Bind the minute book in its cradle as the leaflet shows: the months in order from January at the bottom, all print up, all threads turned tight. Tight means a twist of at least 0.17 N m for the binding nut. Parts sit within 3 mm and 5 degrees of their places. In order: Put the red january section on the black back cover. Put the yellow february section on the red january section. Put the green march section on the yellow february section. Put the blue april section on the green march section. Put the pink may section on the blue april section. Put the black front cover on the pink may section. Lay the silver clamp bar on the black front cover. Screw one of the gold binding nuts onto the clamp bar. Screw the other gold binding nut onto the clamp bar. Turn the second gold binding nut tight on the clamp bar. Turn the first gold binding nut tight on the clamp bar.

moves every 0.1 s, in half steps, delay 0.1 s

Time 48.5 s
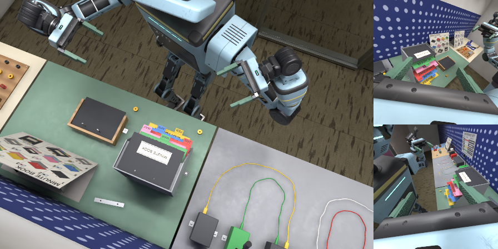C572 R427707386587533465463500407110e378751451 L537710349412535469465495593110e608764353

hold
B499499502
B498495507
B496491514
B494486521
B492482527
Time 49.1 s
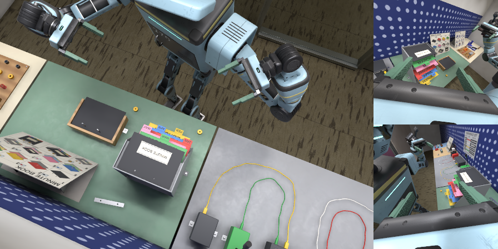C572 R427707386588534468465500406110e377751450 L538710352413535466462494592110e609764357

B491477533
B490474538
B488471543
B487468547
B486465551
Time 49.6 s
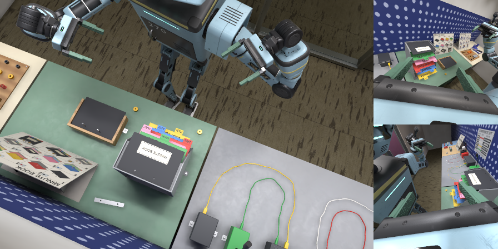C572 R430707389592533480479500402110e371751445 L544710371418535454449494586110e613764383

B486463554
B486462556
B485462557
B485462556
B486463555
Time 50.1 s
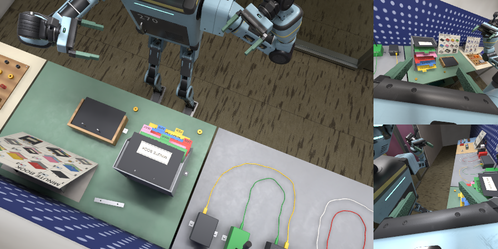C572 R432707393594533500500500400110e363751436 L548710399430535438433495574110e613764425

B486464554
B486465551
B487467548
B488470544
B490474539
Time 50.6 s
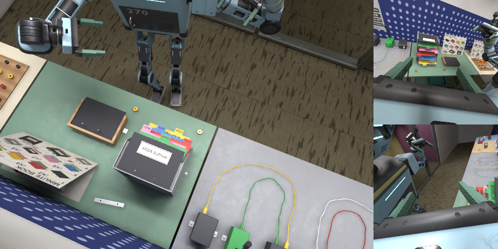C572 R433707397592533518519500402110e357751426 L546710426443535426420495559110e605764465

B491478533
B492482528
B494486522
B496490514
B498495507
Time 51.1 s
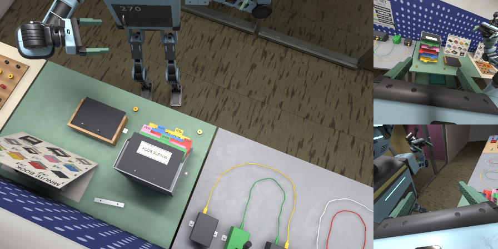C572 R434707400590533528530500405110e355751419 L543710440451535420414495550110e596764487

hold
hold
hold
hold
hold
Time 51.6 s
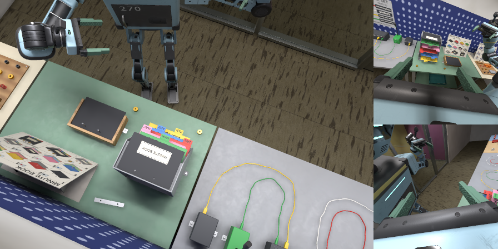C572 R434707399590533529530500405110e355751418 L543710441452535420413495549110e595764489

hold
hold
R497506493501506503500 L500500500500500500460
R491514484502512504500 L500500500500500500460
R484524474504522508500 L500500500500500500460
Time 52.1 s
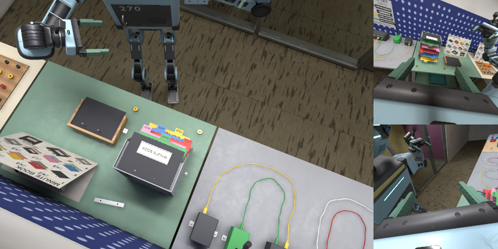C572 R434708398590535526528501404110e354751418 L543710441452535420413494549093e595764490

R481532465506530512500 L500500500500500500460
R477536460508534513500 L500500500500500500460
R476538457508534513500 L500500500500500500471
R476538457508536513500
R475538458506536512500
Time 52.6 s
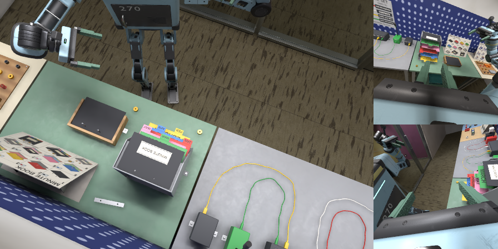C572 R428718388590544503499509400110e346751424 L543710441452535420413495549028e595764490

R474538460507534515500
R474538457507534515500
R474536457505536513500
R472540459508536513500
R471538461508536513500
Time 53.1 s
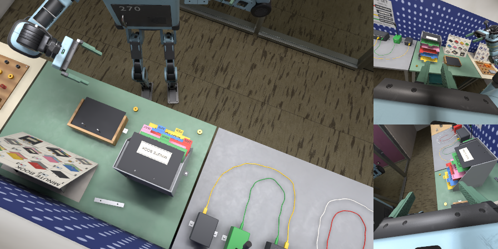C572 R421728377580555477465513407110e339750429 L543710441452535420413494549028e595764490

R472538459507536515500
R472538459507536515500
R473538462508534513500
R470538462506534512500
R470536462505534513500
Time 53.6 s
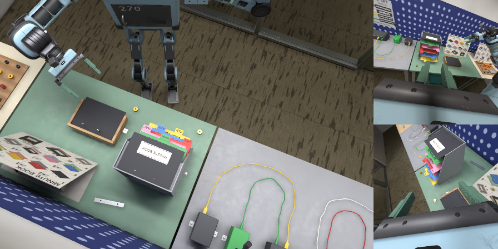C572 R414739366561567458435513425110e336749431 L543710441452535420413494549028e595764490

R470536462507536515500
R470538462507536515500
R470538462508536513500
R469538464508536513500
R471536465507534515500
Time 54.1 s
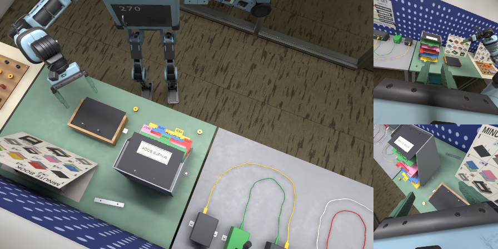C572 R405750354533577446411506455110e338747429 L543710441452535420413495549028e595764490

R473534469505532513500
R480524476503524509500
R486516485504516505500
R493508493
hold
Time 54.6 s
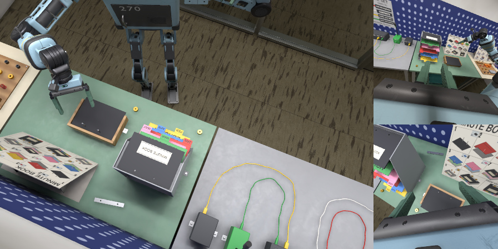C572 R400756349516581444404501473110e341747426 L543710441452535420413495549028e595764490

R500500500499500502500
hold
hold
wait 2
L497498498501502503500
L496496495499504504500
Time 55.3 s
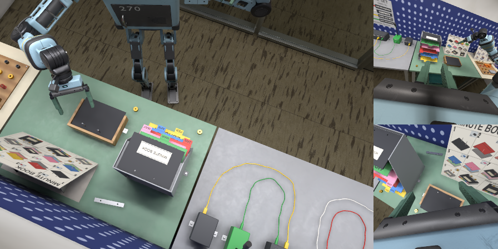C572 R400756349515581444404500473110e341747426 L543710441452535420413495549028e595764490

L493496493501506506500
L491494492500506507500
L489492488500508510500
L487490484501510513500e497506486
L485488483500512514500e497506483
